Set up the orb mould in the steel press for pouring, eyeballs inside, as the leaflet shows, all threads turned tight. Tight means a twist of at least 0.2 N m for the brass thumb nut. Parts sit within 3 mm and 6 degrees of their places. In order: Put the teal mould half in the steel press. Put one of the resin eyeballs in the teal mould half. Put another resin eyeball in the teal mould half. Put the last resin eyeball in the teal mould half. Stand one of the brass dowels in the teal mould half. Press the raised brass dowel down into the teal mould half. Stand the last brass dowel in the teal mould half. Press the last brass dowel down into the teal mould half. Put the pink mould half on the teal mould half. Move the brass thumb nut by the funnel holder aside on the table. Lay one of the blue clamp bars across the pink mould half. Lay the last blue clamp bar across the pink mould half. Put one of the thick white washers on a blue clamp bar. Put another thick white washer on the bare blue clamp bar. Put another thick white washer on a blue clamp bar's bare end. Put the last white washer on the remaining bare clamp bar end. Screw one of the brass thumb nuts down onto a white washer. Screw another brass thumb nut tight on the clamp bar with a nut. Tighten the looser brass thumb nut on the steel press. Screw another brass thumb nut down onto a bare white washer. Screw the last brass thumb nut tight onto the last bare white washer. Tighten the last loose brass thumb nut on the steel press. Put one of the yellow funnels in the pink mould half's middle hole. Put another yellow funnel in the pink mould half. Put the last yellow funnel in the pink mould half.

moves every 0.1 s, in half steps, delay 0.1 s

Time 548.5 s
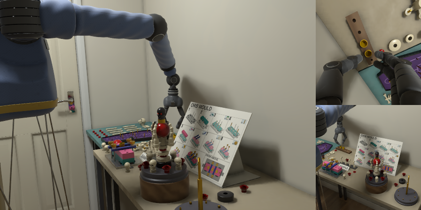C509 R519604721496600500401496515031t500472677i515526678m485526678e495473623

hold
hold
R498506498
R498516498
R498530498e491544509
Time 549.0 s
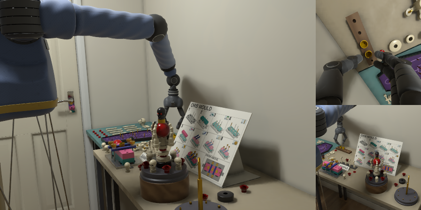C509 R519605720496600500401496515031t500472677i515526678m485526678e496473623

R500536498e489554506
R498538498e487546506
R498528500e486534510
R496518499
R496508499
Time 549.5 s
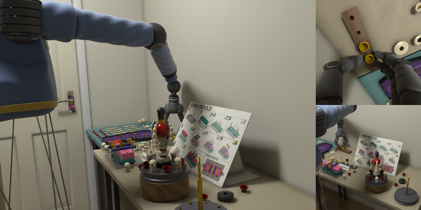C509 R519614720496600500401496515031t500472677i515526678m485526678e494483624

R498502498
hold
hold
Rt500504500i500496500m500495500
Rt500512500i500488500m500489500
Rt500503499i500498499m500497499
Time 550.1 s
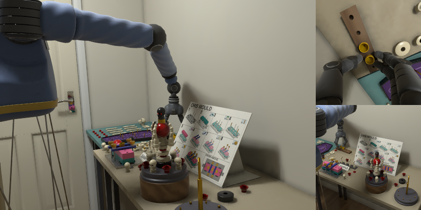C509 R519615720496600500401496515028t500474677i515525678m485524678e494483624

Rt500502500i500498500m500497500
Rt500501500i500499500m500499500
Rt500506499i500495499m500495499
Rt500508498i500493498m500494498
Rt500505499i500496499
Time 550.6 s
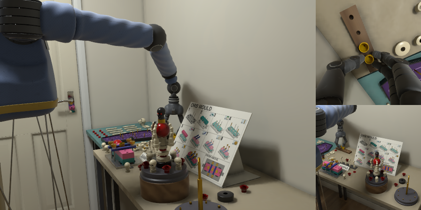C509 R519615720496600500401496515017t500480676i515519678m485519678e494483624

hold
Rt500504498
Rt500506498i500497499m500494498
hold
Ri500496499
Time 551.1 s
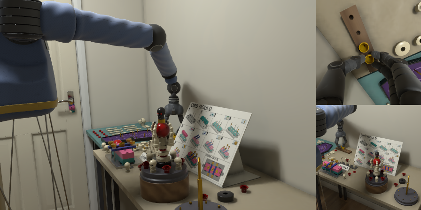C509 R519615720496600500401496515014t500481676i515517677m485519678e494483624

R498496500
R498490500
R496482499
R498474498
R497466495
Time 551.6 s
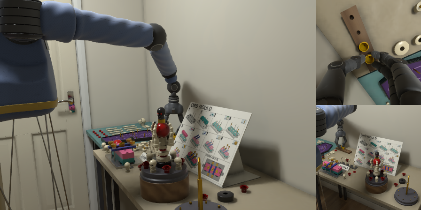C509 R519613720496600500401496515014t500481676i515516677m485519678e494482623

R490454484
R478448470
R462452446
R445460423t500507497i500496498m500493498
R437466409t500508497i500495498m500492498
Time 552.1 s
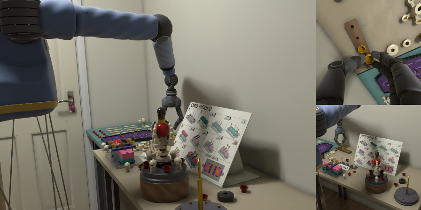C509 R515603714497600500401497515014t500481676i515516677m485519678e502473614

R433470407500498502500e551474419
R433476407t500508497e544478424
R435478409m500492497e537480429
R433482409
R431480406
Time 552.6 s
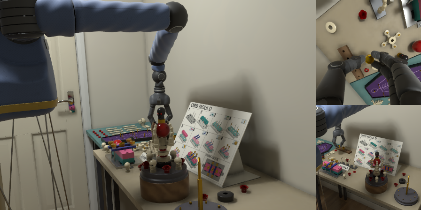C509 R499596690497600501401497514013t500482676i515516677m485518678e516465592

R433480407
R433480407e524490435
R433484409497500504500e519492442
R431484406e519492440
R431484408e517498444
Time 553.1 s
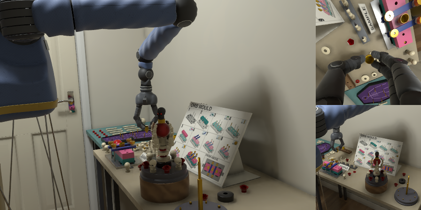C509 R481591665497600501401497514013t500482676i515516677m485518678e523462574

R433488409e514500448
R433494409e511504453
R436498413e511504457
R446510429e509514465
R460522447e505522479
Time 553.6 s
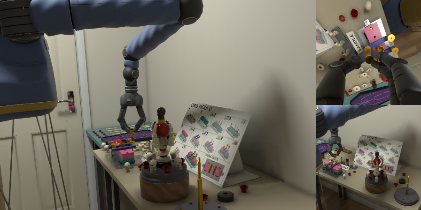C509 R465588641496600501401496514013t500482676i515516677m485518678e526461561

R476526470t500507498i500496499m500493498
R489520490t500505498i500497499m500494498
R494512499
hold
hold
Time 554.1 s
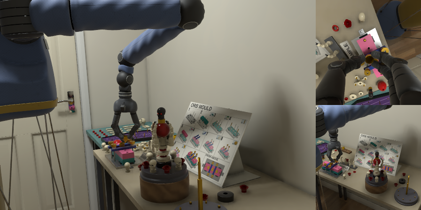C509 R459594633496600500401496514014t500481676i515516677m485518678e527466559

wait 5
R498498502
R497498504
hold
hold
hold
R497502493
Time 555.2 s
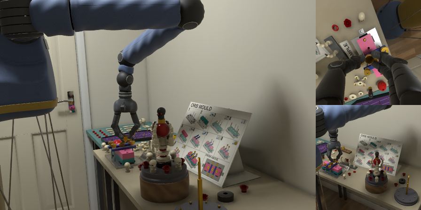C509 R459594634496600500401496514014t500481676i515516677m485518678e526466559

R496506487
R495514483
R495522483
R496526489
R497522495
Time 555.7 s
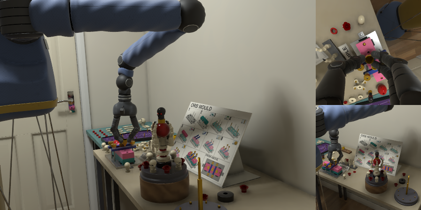C509 R459598630496600500401496514014t500481676i515516677m485518678e527468557

R498516500
R498508502
R498502502
hold
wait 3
R496500499502500500500
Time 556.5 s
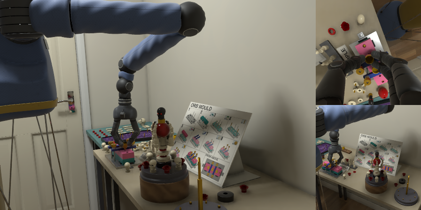C509 R459601630496600500401496514014t500481676i515516677m485518678e527472557

hold
R498502498
R498502500
R498504502
hold
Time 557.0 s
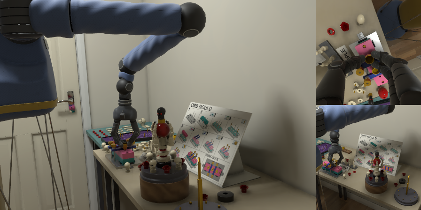C509 R459602629495600501401495514014t500481676i515516677m485518678e527473555

R498504502
R498504502
R498504502
R498504502t500507498i500496499m500493498
Rt500508498i500495499
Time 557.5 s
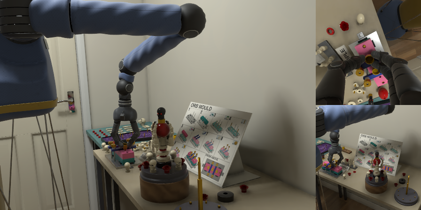C509 R459603630495600501401495514013t500482676i515516677m485518678e527473555

Rt500508497m500492497
Ri500495498
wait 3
R496492499
R496480501e500480500
R499464508t500506498i500496499m500493498
R500454516t500505499i500497500m500494499
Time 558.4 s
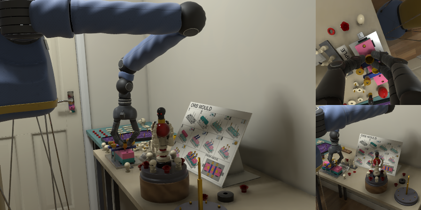C509 R459600630496600501401495514013t500482676i515516677m485518678e527472556

R499456518
R499466518498500500500i500497499m500494498
R498486514
R498504510
hold
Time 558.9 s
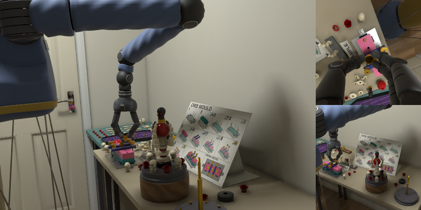C509 R459593634496600501401495514014t500481676i515516677m485518678e527465559

R498502502
hold
hold
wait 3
R497504493
R494510487
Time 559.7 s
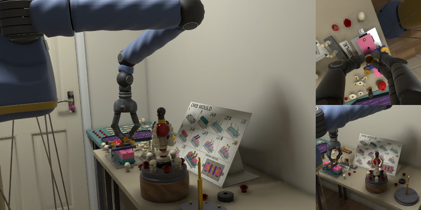C509 R459594634496600501401495514014t500481676i515516677m485518678e527466559

R493520483
R492528487
R495532491
R498526498
R498518500
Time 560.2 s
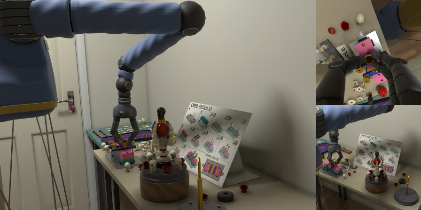C509 R458601630495600501401495514014t500481676i515516677m485518678e527472557

R496510501
hold
hold
Rt500507498i500496499m500494498
Rt500508497m500493498
Ri500495498
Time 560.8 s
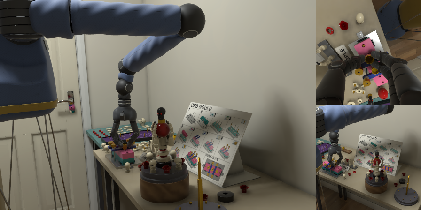C509 R458603630496600501401495514013t500481676i515516677m485518678e527473557

Rt500508497m500492497
hold
hold
R498502500
R500504500498500500500
Re500496502
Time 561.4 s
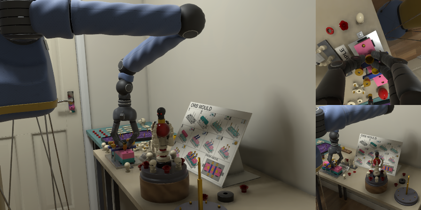C509 R458603630495600500401495514013t500482676i515516677m485518678e527473557

R498506502
R498508502
R498510500
R498506500
R498504500
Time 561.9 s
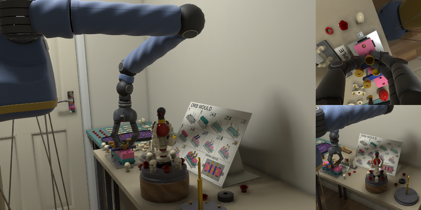C509 R458604630495600500401495514012t500482676i515516677m485517677e527474558

Ri500494498m500494498
R498506500
hold
hold
hold
R500492500
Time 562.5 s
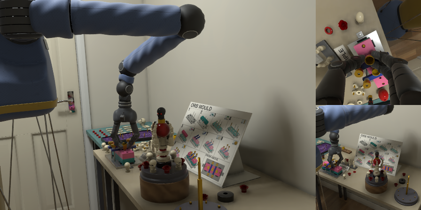C509 R458604630495600500401495514012t500482676i515516677m485517676e527474557

R500480502
R499460508t500507498i500495499m500495500
R498446512t500505498i500496499m500496500
R500450516
R500462516500500500500
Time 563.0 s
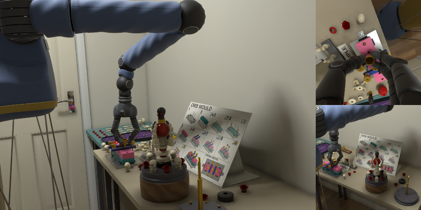C509 R459596632496600500401496514013t500482676i515517677m485518678e527467558

R500484512
R499502508
R499508504
R498502502
hold
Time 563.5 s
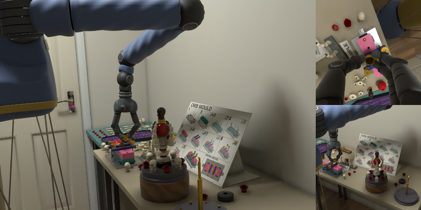C509 R459594634495600500401495514013t500482676i515517677m485518678e527466559

hold
hold
hold
hold
R497504493
R496510483e504506484
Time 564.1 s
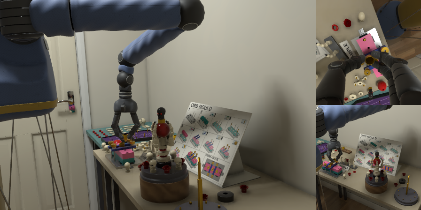C509 R459594634495600500401495514013t500482676i515517677m485518678e527466559

R495522479e505514481
R495532483502500498500e503526482
R496536489
R498530498
R498520502
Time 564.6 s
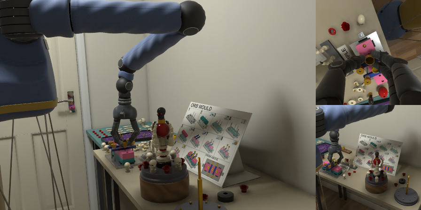C509 R459601630496600501401496514013t500482676i515517677m485518678e527471556

R498512502
hold
hold
hold
hold
Rt500506498i500494498m500494498
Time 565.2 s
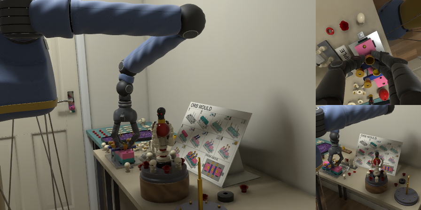C509 R459604630496600501401496514013t500482676i515517677m485518678e527474556

Rt500507497i500493497
Rt500508497m500493497
hold
Rt500506498i500495498m500494498
Rt500505499i500496499m500496499
R496500501
